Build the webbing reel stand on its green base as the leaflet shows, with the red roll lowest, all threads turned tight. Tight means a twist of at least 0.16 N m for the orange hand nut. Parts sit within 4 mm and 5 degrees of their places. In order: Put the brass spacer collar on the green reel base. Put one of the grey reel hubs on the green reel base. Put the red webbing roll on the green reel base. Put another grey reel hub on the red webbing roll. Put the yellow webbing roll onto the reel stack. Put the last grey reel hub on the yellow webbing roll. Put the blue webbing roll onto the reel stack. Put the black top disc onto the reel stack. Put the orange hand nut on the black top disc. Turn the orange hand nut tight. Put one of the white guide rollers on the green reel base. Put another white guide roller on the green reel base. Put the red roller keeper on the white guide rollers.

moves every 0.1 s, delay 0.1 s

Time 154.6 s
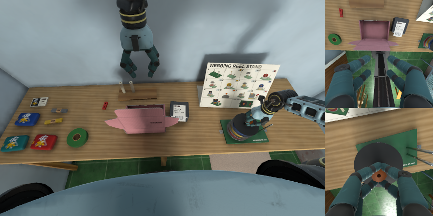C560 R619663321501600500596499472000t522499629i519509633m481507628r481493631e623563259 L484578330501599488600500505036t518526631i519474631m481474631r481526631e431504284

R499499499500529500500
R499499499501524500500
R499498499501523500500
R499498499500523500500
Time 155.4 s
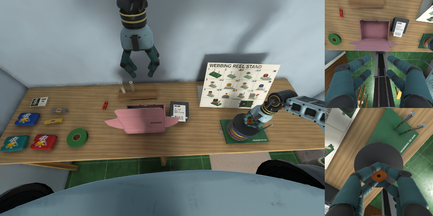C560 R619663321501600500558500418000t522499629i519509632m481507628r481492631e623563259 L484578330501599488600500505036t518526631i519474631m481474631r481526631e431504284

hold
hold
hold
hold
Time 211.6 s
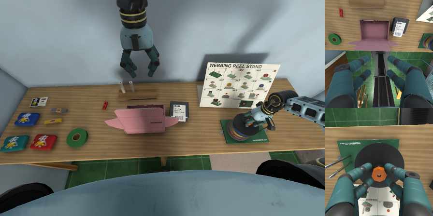C560 R619663321501600500400501498030t520476631i519522631m481523631r481478631e623563259 L484577330501599488600500505036t518526631i519474631m481474631r481526631e431504283

Ri500499500m500499500r500501500
R499499500
hold
hold
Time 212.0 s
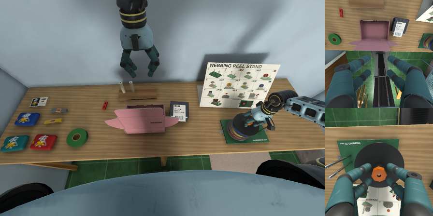C560 R619663321501600500400501498032t519477631i519524631m481524631r481476631e623563259 L484578330501599488600500505036t518526631i519474631m481474631r481526631e431504283

hold
R498486499500495500500
R494474500501489500500t500498500i500502500m500502500r500498500
R483470504501483500500
R471476508501479500500
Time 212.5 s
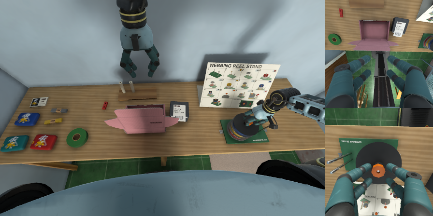C560 R618659321501600501400501491032t519476631i519524631m481524631r481476631e624561258 L484578330500599488600500505036t518526631i519474631m481474631r481526631e431504283

R459486513500477500500
R451493516500476500500
R447498518500475500500
R446500518501475500500
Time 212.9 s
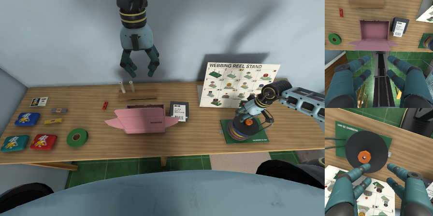C560 R605654326500600501406501466035t519475631i519525631m481525631r481475631e623562260 L484577330501599488600500505036t518526631i519474631m481474631r481526631e431504284

R446500518501475501500
R445499517501476501500
R446499517501476501500
R446500517501476501500
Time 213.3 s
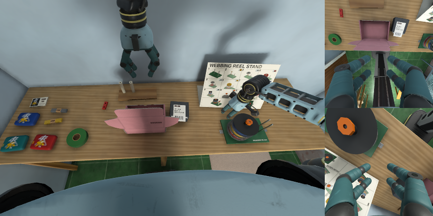C560 R588655332499600502419500441035t519475631i519525631m481525631r481475631e619570266 L484577330500599488600500505036t518526631i519474631m481474631r481526631e431504283

R446500518501475501500
R446500518501475501500
R446500517501475501500
R446499517501476500500
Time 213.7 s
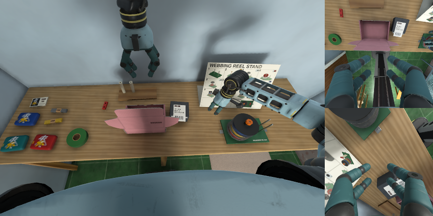C560 R570655339498600502439500421035t519475631i519525631m481525631r481475631e612577274 L484577330500599488600500505036t518526631i519474631m481474631r481526631e431504283

R446499517501476500500
R446499518501476501500
R446500518501476501500
R447500517501476501500
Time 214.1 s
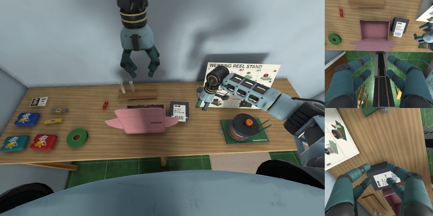C560 R553655345497600501463500407035t519475631i519525631m481525631r481475631e602583284 L484577329500599488600500505036t518526631i519474631m481474631r481526631e431504283

R453499515501478501500
R461499512501482501500
R475499507500489500500
hold
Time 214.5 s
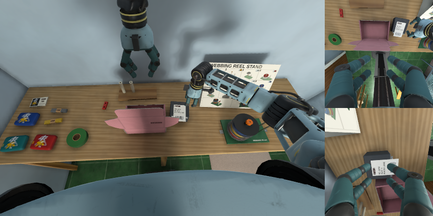C560 R538655350496600500487500401035t519475631i519525631m481525631r481475631e590585291 L484578329501599488600500505036t518526631i519474631m481474631r481526631e432504283

hold
R499499499
hold
R499499499
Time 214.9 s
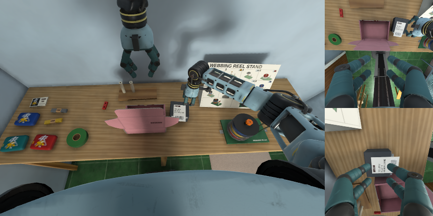C560 R536655351496600500489500401035t519475631i519525631m481525631r481475631e587585293 L484577329501599488600500505036t518526631i519474631m481474631r481526631e431504283

B500503500
B501510500
B501522500
B502534500
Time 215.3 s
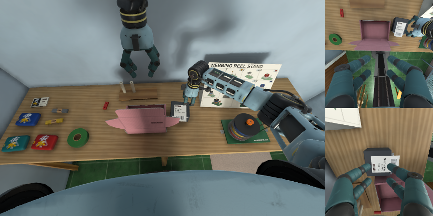C560 R535655351495600500489500401035t519475631i519525631m481525631r481475631e586585293 L484577329500599488600501505036t518526631i519474631m481474631r481526631e431504283

B502544501
B503551501
B503557501
B503561500
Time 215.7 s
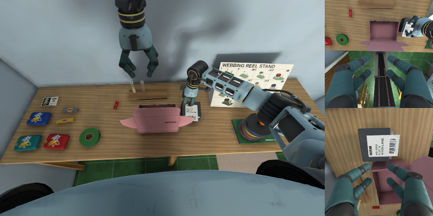C560 R535655351496600500489500401035t519475631i519525631m481525631r481475631e590585294 L483577329501599488600500505036t518526631i519474631m481474631r481526631e433504283

B503562500
B503560501
B503557501
B503552501
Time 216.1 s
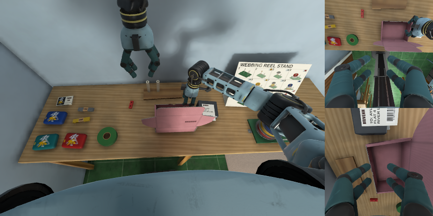C560 R536655351496600500489500401035t519475631i519525631m481525631r481475631e591585293 L484577329501599488600500505036t518526631i519474631m481474631r481526631e435504283

B502544500
B502534500
B501523500
B501511500
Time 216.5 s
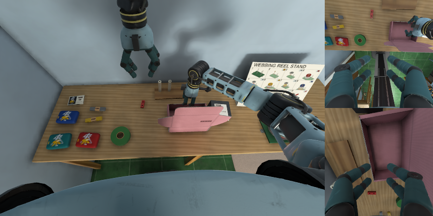C560 R537655351496600500489500401035t519475631i519525631m481525631r481475631e591585293 L485578329501599488600499505036t518526631i519474631m481474631r481526631e435504283

B503504500
B510506500
B519514500
B529521499
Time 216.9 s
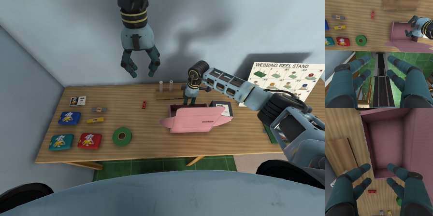C560 R535655352495600500489500401035t519475631i519525631m481525631r481475631e586585294 L484577330500599488600501505036t518526631i519474631m481474631r481526631e430504284

B537527499
B542532500
B546535500
B549536499
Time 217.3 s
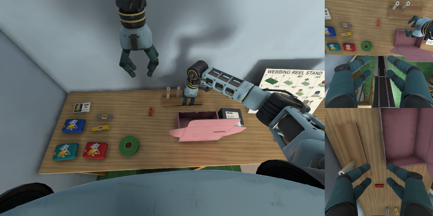C560 R536655351496600500489500401035t519475631i519525631m481525631r481475631e589585291 L484578330501599487600500505036t518526631i519474631m481474631r481526631e433504281

B549535498
B547534499
B543532499
B538528499
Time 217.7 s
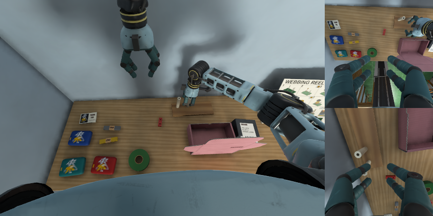C560 R536655351496600500489500401035t519475631i519525631m481525631r481475631e589585291 L484578329501599488600500505036t518526631i519474631m481474631r481526631e433504281

B531523499
B523517500
B514510500
hold
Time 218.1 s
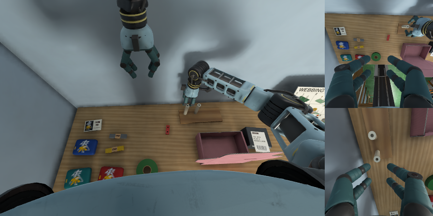C561 R537655350496600500489499401035t519475631i519525631m481525631r481475631e589585292 L485578329501599487600500505036t518526631i519474631m481474631r481526631e433503281

hold
hold
hold
hold
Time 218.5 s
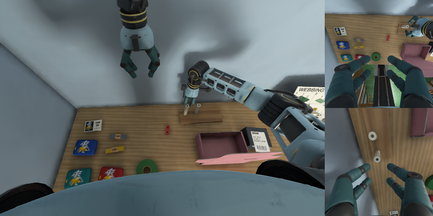C560 R536655351496600500489500401035t519475631i519525631m481525631r481475631e587585294 L484577329500599488600500505036t518526631i519474631m481474631r481526631e430503284

hold
hold
hold
hold
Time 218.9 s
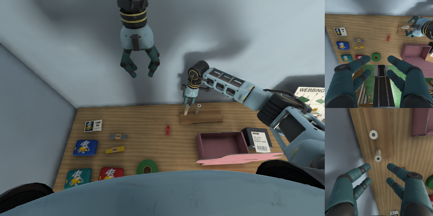C560 R536655351496600500489500401035t519475631i519525631m481525631r481475631e587585293 L484578329501599487600500505036t518526631i519474631m481474631r481526631e432504283

hold
hold
hold
R498510501
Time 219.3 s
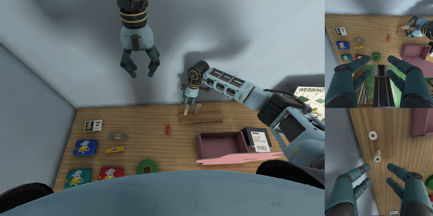C560 R536655351496600500489500401035t519475631i519525631m481525631r481475631e587585293 L484577329501599488600500505036t518526631i519474631m481474631r481526631e431504283

R498520501
R498529501
R498532501
R498532500
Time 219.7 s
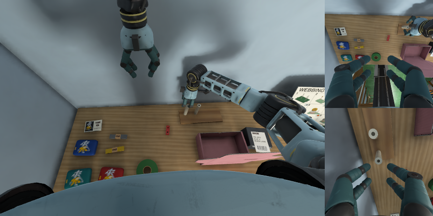C560 R536662351496600500489499401035t519475631i519525631m481525631r481475631e585587293 L484577329501599488600500505036t518526631i519474631m481474631r481526631e431504283

R498529500
R498525499
R498519498
R500512498501500500500
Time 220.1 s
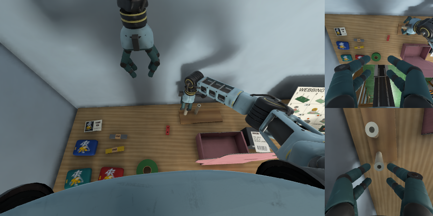C560 R535672352496600500489499401035t519475631i519525631m481525631r481475631e580590293 L484577329501599488600500505036t518526631i519474631m481474631r481526631e431504283

hold
R500501499
Rt500506500i500494500m500494500r500506500
Rt500512500i500488500m500488500r500512500
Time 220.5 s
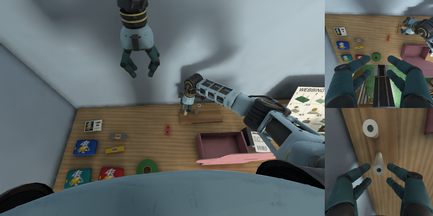C560 R535674352496600500489500401035t519475631i519525631m481525631r481475631e579591293 L484577329501599488600500505036t518526631i519474631m481474631r481526631e431504283

Rt500513500i500488500r500512500
Rt500506500i500489500m500489500r500511500
Rt500500499i500499499m500495500r500505500
Rt500502499i500496499
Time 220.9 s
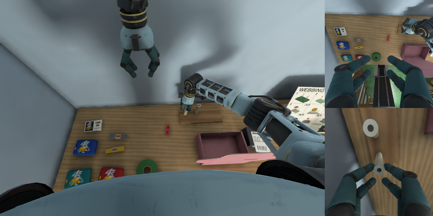C560 R535674352496600500489500401018t519484632i519517632m481513631r481487631e579591293 L484577329501599488600500505036t518526631i519474631m481474631r481526631e431504283

Rt500510496i500488495m500493496r500508496
Rt500516494i500479491m500485492r500516492
Rt500519492i500473487m500479489r500521488
Ri500473487m500484492r500516491
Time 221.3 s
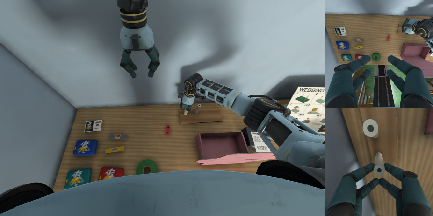C560 R535674352496600500489500401015t519486631i519517632m481506628r481495628e579591293 L484577329501599488600500505036t518526631i519474631m481474631r481526631e431504283

hold
hold
R499484499500496500500
R501469498500492500500
R512457492500486500500
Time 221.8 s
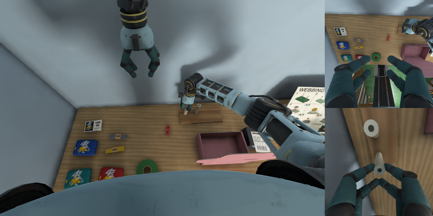C560 R535672352496600500491500400015t519486631i519517632m481506628r481495628e579591293 L484577329501599488600500505036t518526631i519474631m481474631r481526631e431504283

R526454485500481500500
R543461476500478500500
R554470471499476500500
R562477470499476500500
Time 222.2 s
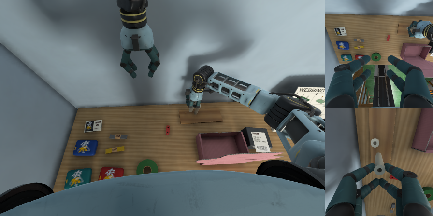C560 R544658347496600500512501401015t519486631i519517632m481506628r481495628e592585290 L484577329501599487600500505036t518526631i519474631m481474631r481526631e431504283

R565480473499476500500
R567480478499476500500
R568479482499476499500
R569478486499476499500
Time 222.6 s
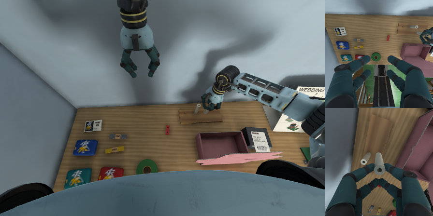C560 R565651339496600499538500408015t519486631i519517632m481506628r481495628e608577281 L484577330501599488600500505036t518526631i519474631m481474631r481526631e431504283

R569478487499477499500
R569477489499477499500
R568478488499477499500
R568478488500476499500
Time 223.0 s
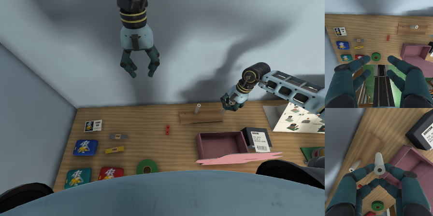C560 R588644335497600497561499421015t519486631i519517632m481506628r481495628e618567271 L484577330501599488600500505036t518526631i519474631m481474631r481526631e431504283

R568478487500476500500
R568477486500476500500
R566477485500477499500
R559480486500480499500
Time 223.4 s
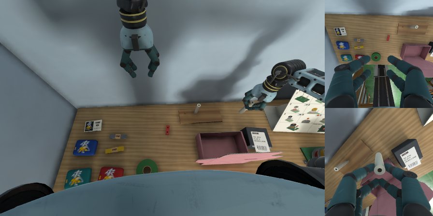C560 R610637331498600496580499440015t519486631i519517632m481506628r481495628e623559262 L484577330501599488600500505036t518526631i519474631m481474631r481526631e431504283

R548483488500483499500
R530489492500489499500
R514494495
hold
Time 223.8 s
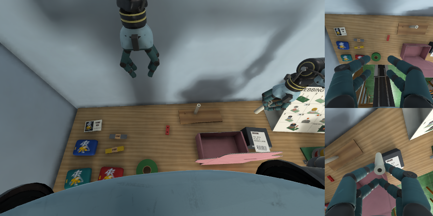C560 R625632328499600496589499455015t519486631i519517632m481506628r481495628e625554257 L484577330501599488600500505036t518526631i519474631m481474631r481526631e431504284

hold
R499499499
hold
B498498500
B490493500
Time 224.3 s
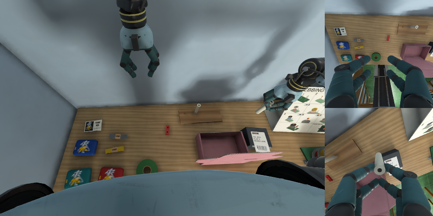C560 R626632327499600495590499456015t519486631i519517632m481506628r481495628e625553257 L484577330501599488600500505036t518526631i519474631m481474631r481526631e431504283

B480486500
B469478500
B460472500
B453467500
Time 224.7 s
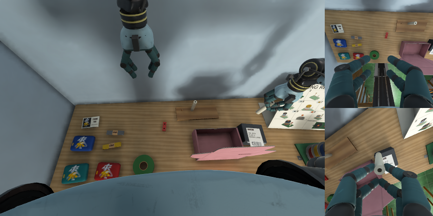C561 R627632326500600495590498456015t519486631i519517632m481506628r481495628e625553256 L485578328501599487600500505036t518526631i519474631m481474631r481526631e431503283

B449464499
B448463499
Rt500516493i500472486 B448463500
B451465500
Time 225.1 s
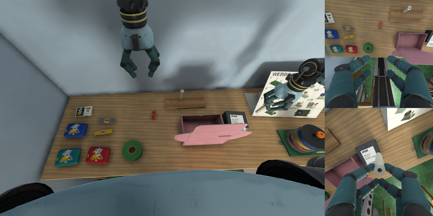C560 R626632328499600496590499456015t519486631i519517632m481506628r481495628e622553260 L484577330500599488600500505036t518526631i519474631m481474631r481526631e428504287

B456469500
B463474500
B471480500
B482487500
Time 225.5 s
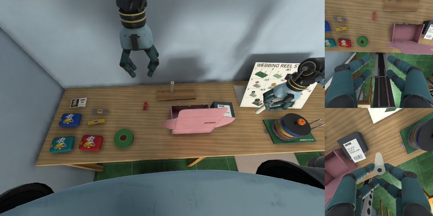C560 R625632328499600496590499456015t519486631i519517632m481506628r481495628e624554258 L483577330500599488600500505036t518526631i519474631m481474631r481526631e430504285

B493494500
B498495500
B499491500
B497482500
